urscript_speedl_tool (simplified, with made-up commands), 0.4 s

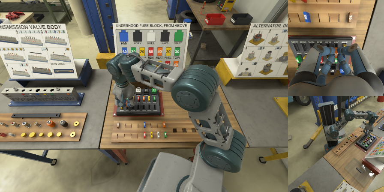R -96 576 367, 0 100 0, -72 0 70, 12, tips 0 -15 156, 16 0 156, 0 15 156, -16 0 156. Base. Head 29 54. Camera 676, 0 81 58, 100 0 0

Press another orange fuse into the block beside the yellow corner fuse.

speedl(in_tool([0.000, -0.002, 0.058, -0.03, 0.00, -0.04]), a=5)
rq_move(255)
set_thumb([0.000, 0.000, 0.000])
set_index([0.000, 0.000, 0.000])
set_middle([0.000, 0.000, 0.000])
set_ring([0.000, 0.000, 0.000])
set_base([0.000, 0.000, 0.000])
set_head([0.00, 0.00])
